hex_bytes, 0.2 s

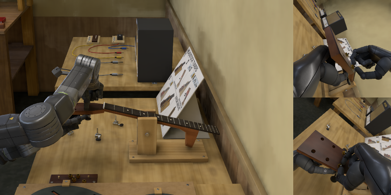R -198 669 1467, 0 100 -1, -2 1 100, 2, tips 19 34 106, 19 56 108, 7 45 63, -11 43 56, -22 42 51. L -213 694 1467, 96 -28 0, 0 0 -100, 5, tips 14 -32 124, 16 -59 125, 7 -45 63, -10 -43 56, -22 -42 51. Base. Camera 865, 1 39 92, 100 -2 0

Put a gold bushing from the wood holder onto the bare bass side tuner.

7F97F18017F6804C7AFFF800800800800800800800800800800800800800800800800800800800800800FFF800800800800800800800800800800800800800800800800800800
